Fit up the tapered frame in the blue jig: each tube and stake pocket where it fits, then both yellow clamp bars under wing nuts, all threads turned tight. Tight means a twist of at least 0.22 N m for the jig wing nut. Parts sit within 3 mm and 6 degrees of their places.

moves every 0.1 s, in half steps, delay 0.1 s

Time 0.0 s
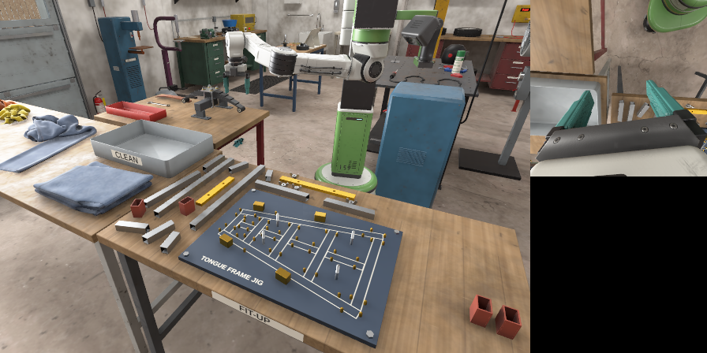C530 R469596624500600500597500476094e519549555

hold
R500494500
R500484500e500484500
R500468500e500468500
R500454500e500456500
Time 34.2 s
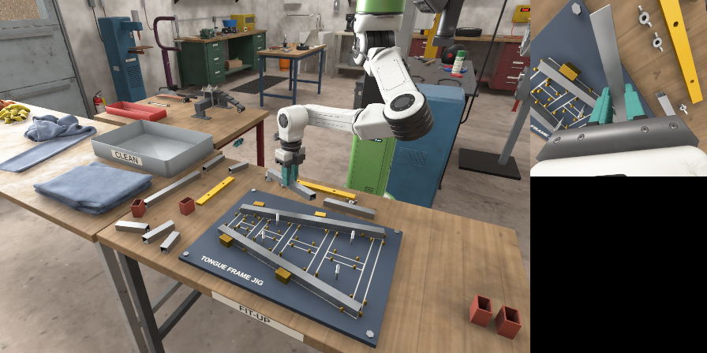C530 R523637478500600500580500559025e589558427

R524498426498538499500
R524498426498538499500
R524498426500538500500
R522498425500538500500
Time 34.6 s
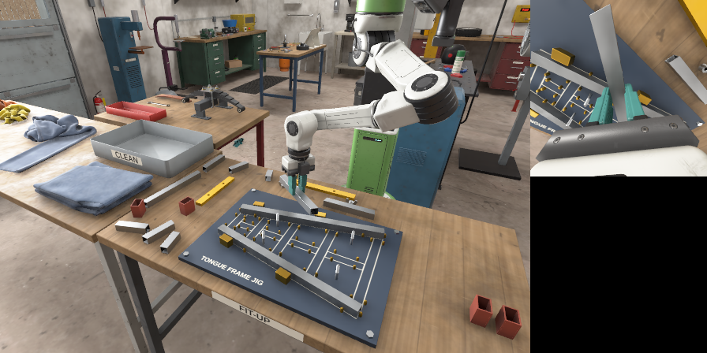C530 R528638463500600500594500535025e598547425

R522496425498540499500
R524496426498540499500
R526498426500538500500
R524498426500538500500e500432500
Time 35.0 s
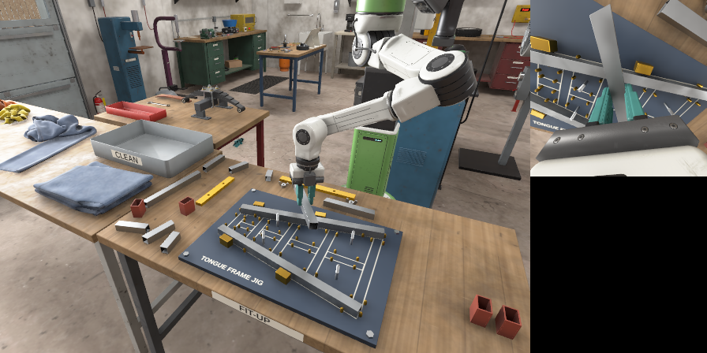C530 R533638447500600499600500508025e604536425

R522496425498538499500e479420500
R522496425498540499500e479432502
R524500426500538500500
R523504428500538500500
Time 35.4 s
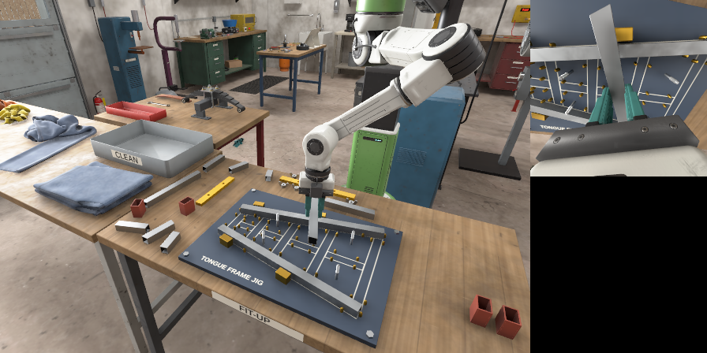C530 R538638432500600499598500480025e603523425

R521512433498536499500
R518524445498530499500
R511532462500520500500e503528497
R506530479500512500500e505534497
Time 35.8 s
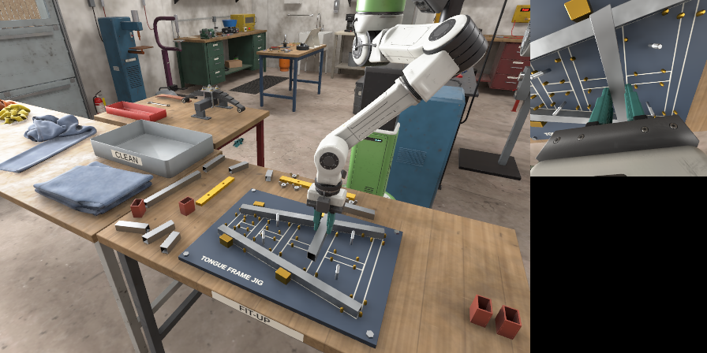C530 R542641418499600499590500456025e602521425

R505518491e502526499
R502506499
hold
hold
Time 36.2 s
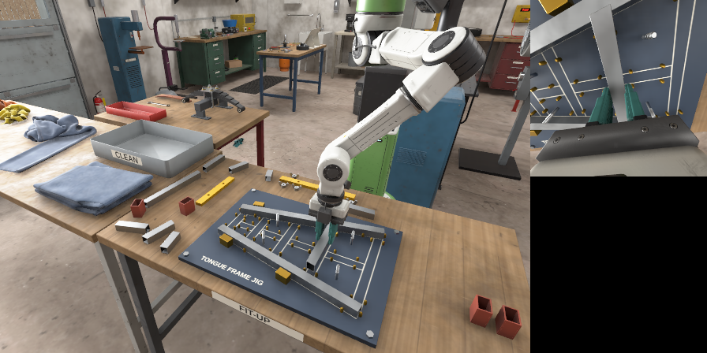C530 R543646415500600499587500451025e603526425

hold
R499504502
R499512502
R499514502e504518499
R500512500e510526501
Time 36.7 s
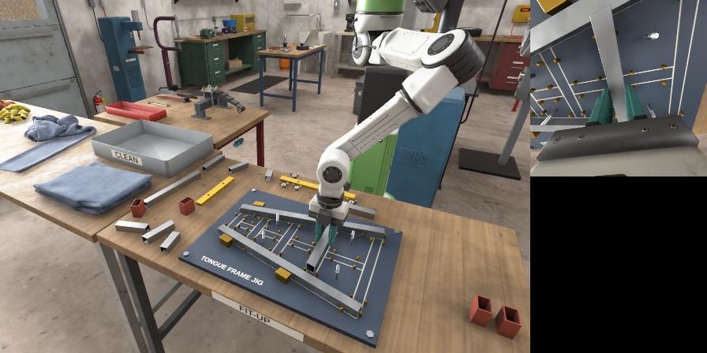C530 R543647415500600499588500452025e603527425

R498510501e512528501
R497510503e510526501
R493504504e507522498
R494506505e506526502
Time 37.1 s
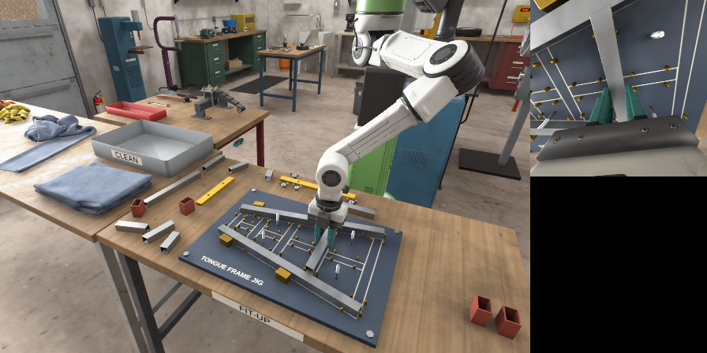C530 R543650415500600500588500452025e605532425

R497510503e510528501
R500512500e510532503
R500516500e513534504
R501510498e509530505
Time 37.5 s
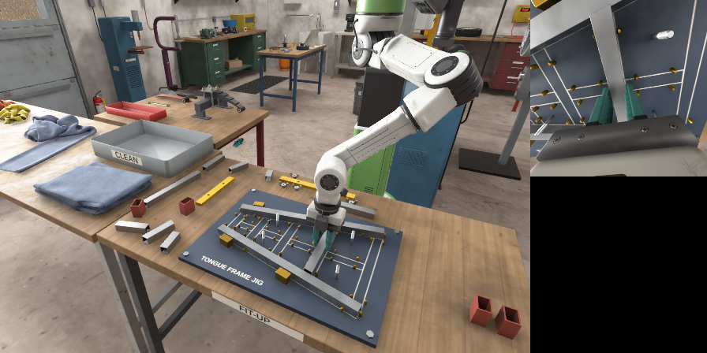C530 R542653416500600500588500452025e607538425

R499512502e509528505
R498504499e507524504
R500500500
hold
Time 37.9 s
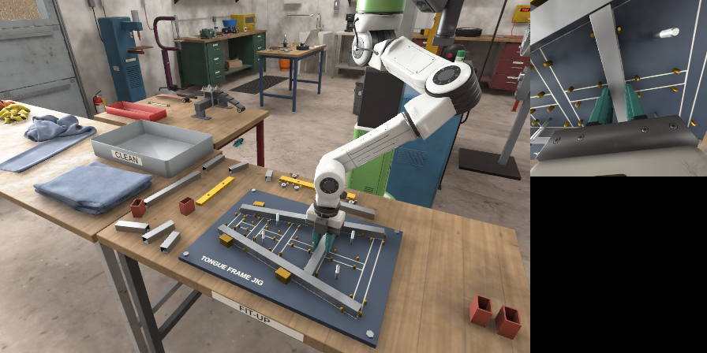C530 R542655416500600500588500452025e609544426

hold
hold
R500500500500500500515
hold
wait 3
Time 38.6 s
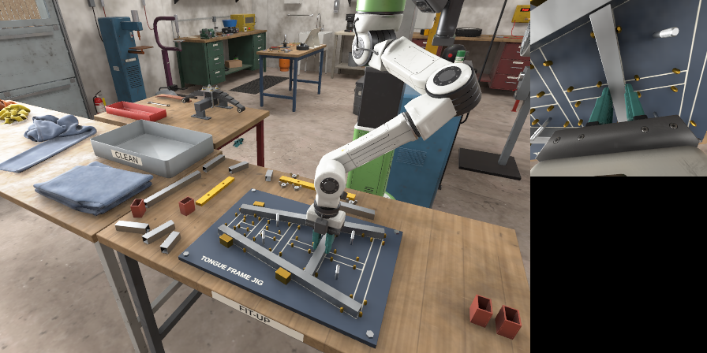C530 R542655416500600500588500452025e610544426

hold
hold
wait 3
R499500502e508510502
Re520534510
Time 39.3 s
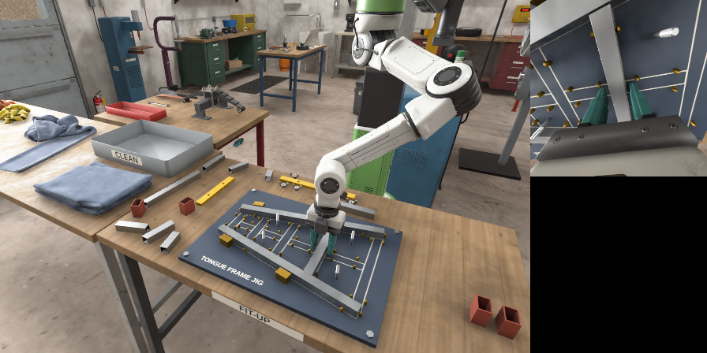C530 R542655416500600500588500452040e610544426

Re530552517
Re532554520
Re527556520
R500492500e525548520
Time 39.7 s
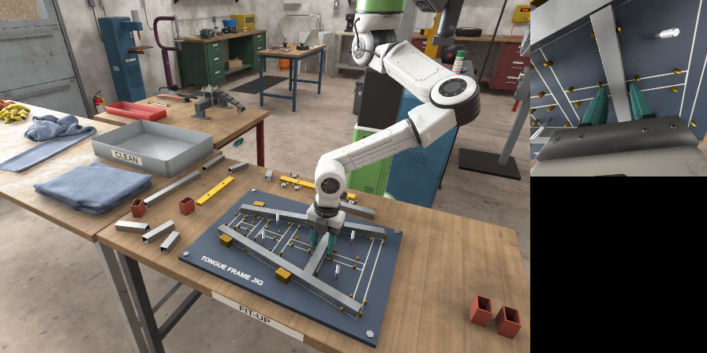C530 R542655416500600500588500452040e615553429

R500480500e521526514
R498462506e513496504
R492438514e508470494
R477432537e498470491
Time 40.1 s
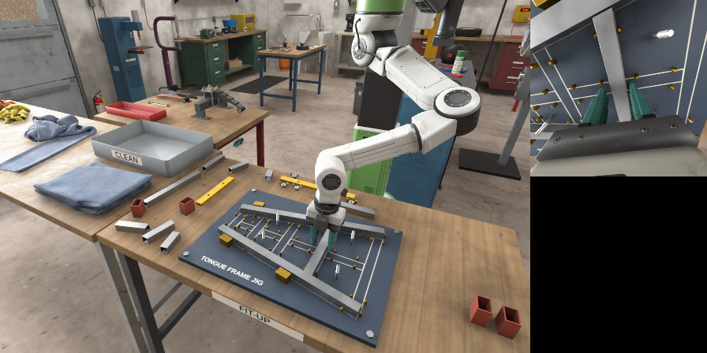C530 R542651416499600500588500452040e619558432

R460446565
R448468585
R444486594
R441496595
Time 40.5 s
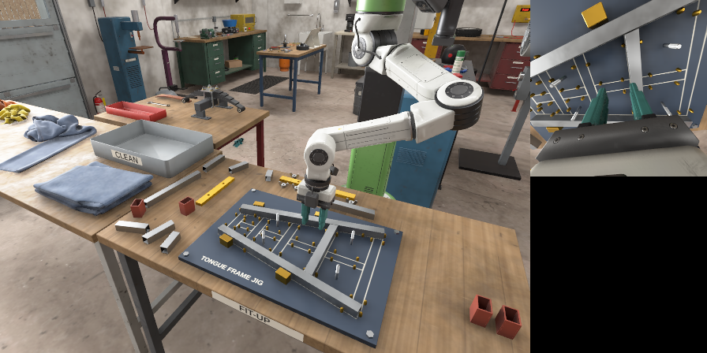C530 R535640428499600499588500452040e616554430

R441498595e437534496
R441500595
R441500595
R441500595
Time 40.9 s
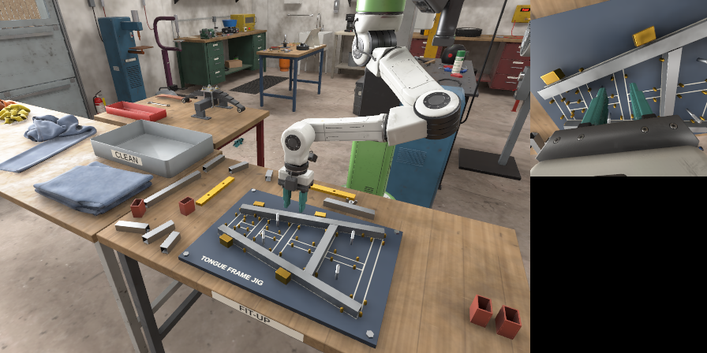C530 R524639445500600499588500452040e604560429

R441498595
R441498595e413534514
R441498595e411534520
R441500595e406526523
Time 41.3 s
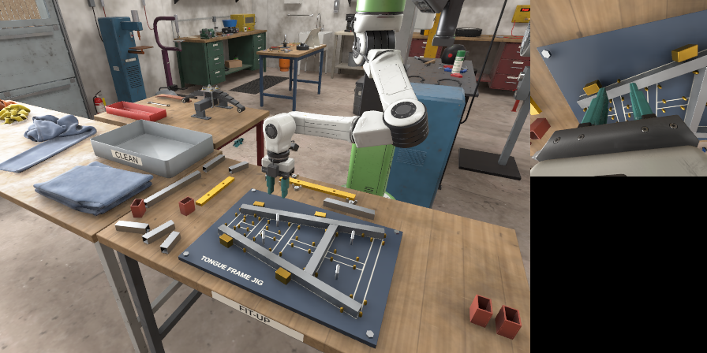C530 R510639467500600499588500452040e586566430

R442500593e400512523
R442500593
R443500596
R443500596
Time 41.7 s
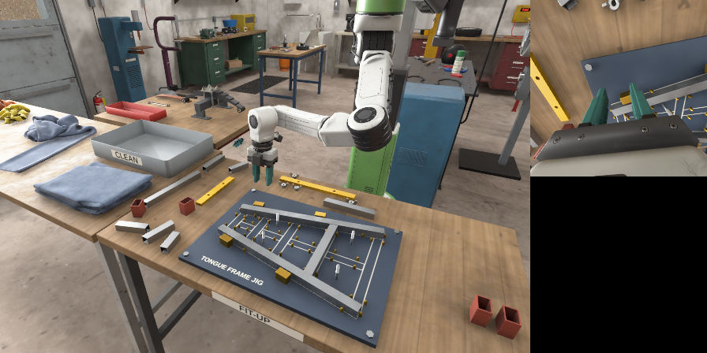C530 R498639486500600499588500452040e566570435

R441498595
R441498595
R441500595e416516565
R442500593e421516571
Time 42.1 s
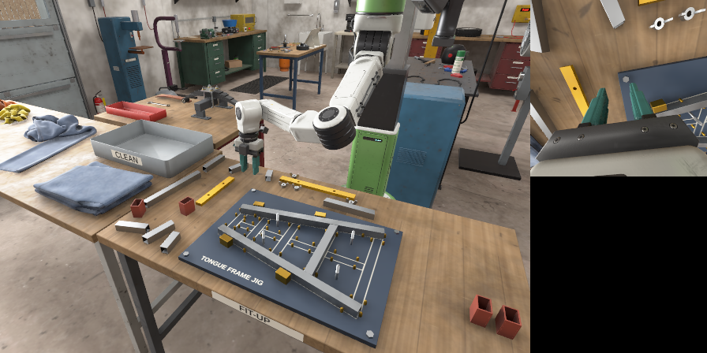C530 R487639504500600499588500452040e546573446

R442498593
R443498596502500501500
R441498595
R441500595
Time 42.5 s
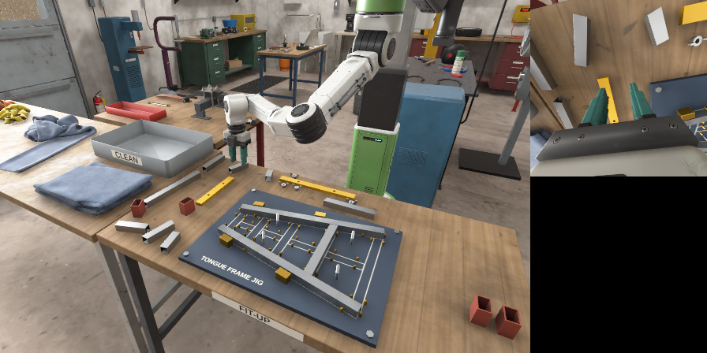C530 R473639526500600500588500452040e529575461

R441500595
R442498593
R442498593e449490598
R444504592e456492602
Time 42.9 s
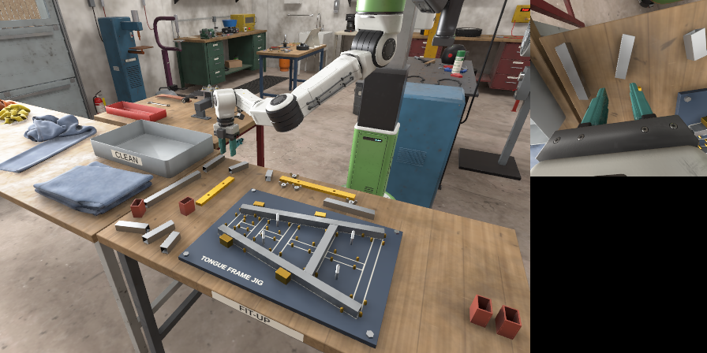C530 R461639545500600500588500452040e515572479

R448510587e462490601
R456514573e472492588
R466518553
R479520529
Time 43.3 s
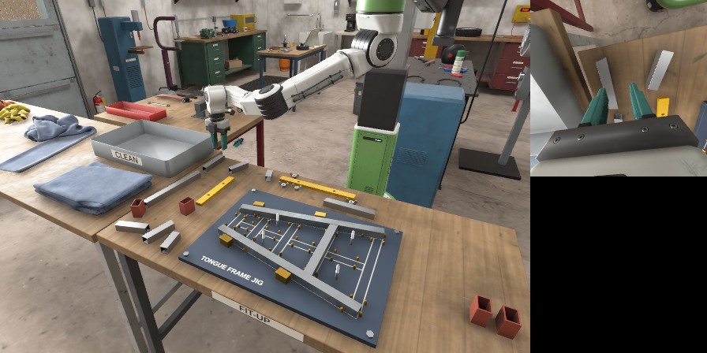C530 R450641563500600500588500452040e507570500

R490512512
R499506504
R500502500
hold
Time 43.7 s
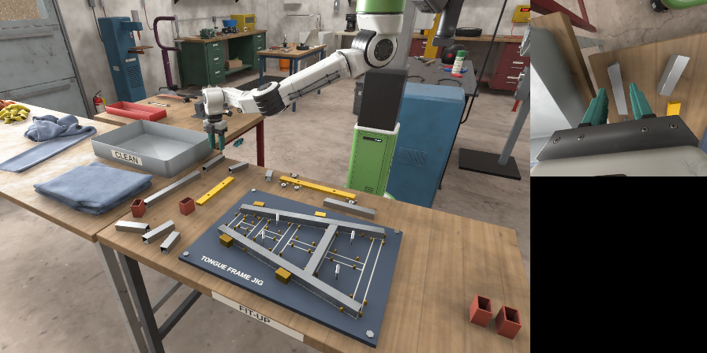C530 R448644567500600500588500452040e506571506

hold
R496504493
R489510486
R482522476
R477534472
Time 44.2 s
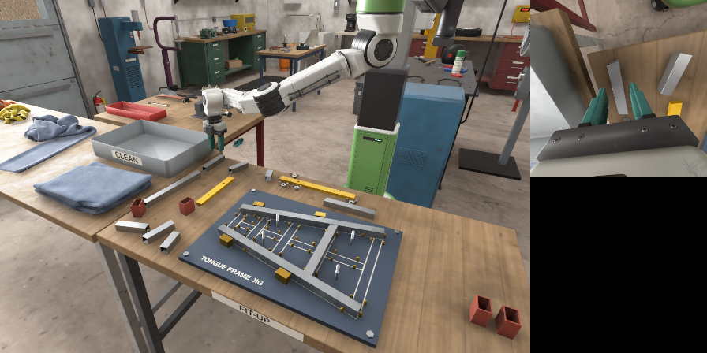C530 R447645566500600500588500452040e506571506

R482544476
R489546488
R497542495
R499532498
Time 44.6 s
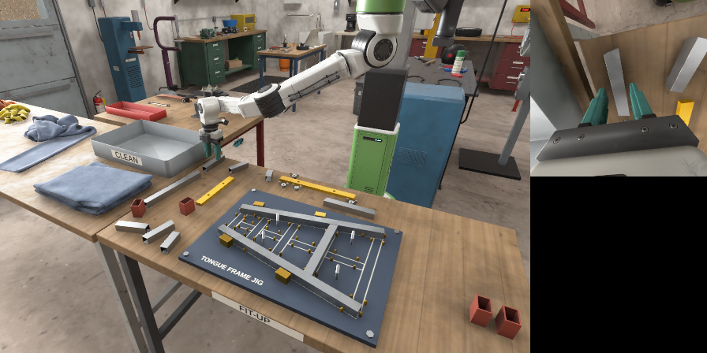C530 R443653561500600500588500452040e507573508

R500518500
hold
R500502500
hold
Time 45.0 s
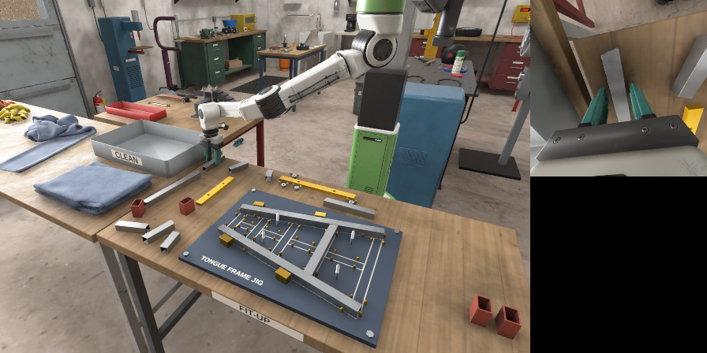C530 R443658561500600500588500452040e508575510

hold
hold
R500498500500500500460
hold
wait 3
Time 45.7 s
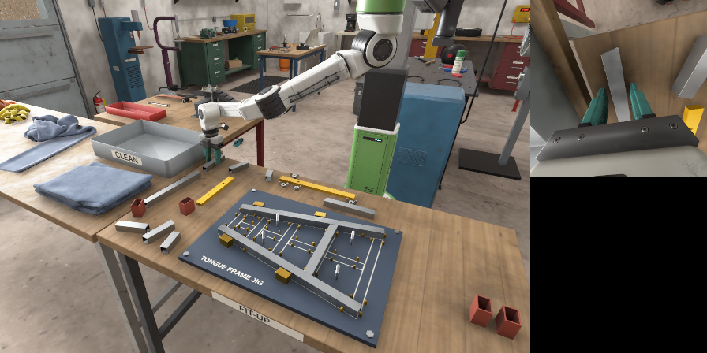C530 R443658561500600500588500452037e508575510

hold
hold
hold
R502492501
R502480501
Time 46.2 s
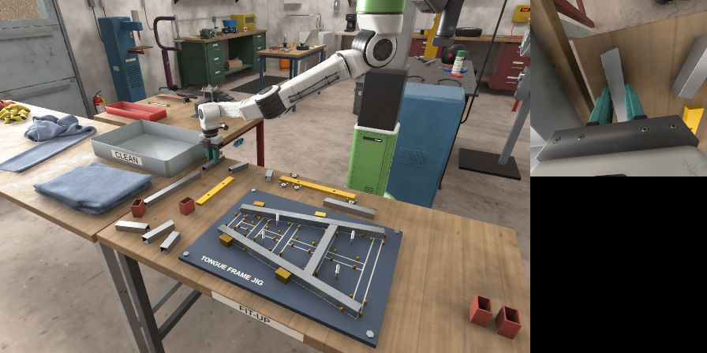C530 R443658561500600500588500452025e508575510

R501456496
R502430492
R510414472
R524420445e508482415
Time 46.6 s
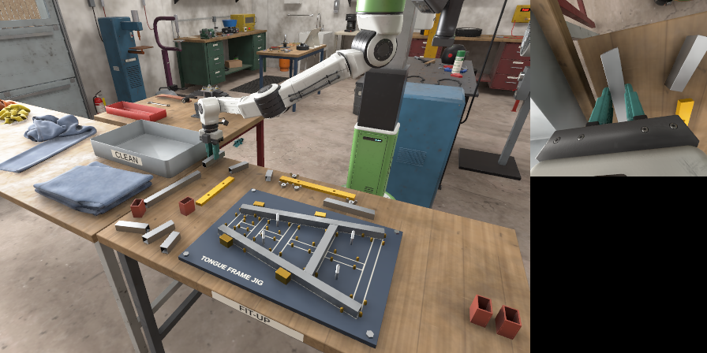C530 R443650560499600500588501452025e507572506

R536442419
R542468404
R547488395
R548496393
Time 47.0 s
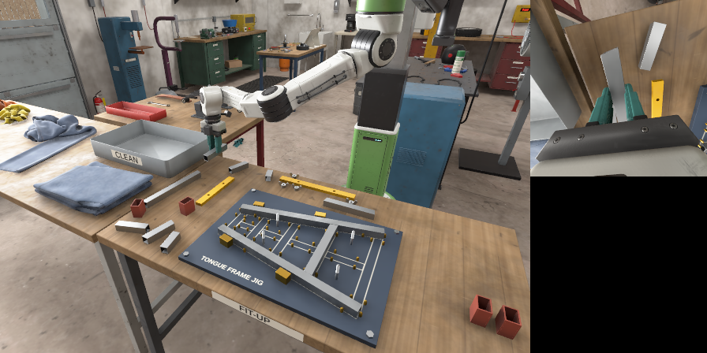C530 R449638546499600500588501452025e511569486

R548500393
R547500395e560510415
R547500395e565510421
R545498394e568504424
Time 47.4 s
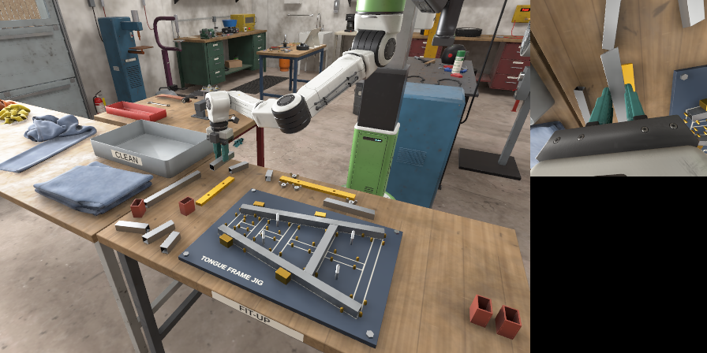C530 R459637524500600500588501452025e523571466

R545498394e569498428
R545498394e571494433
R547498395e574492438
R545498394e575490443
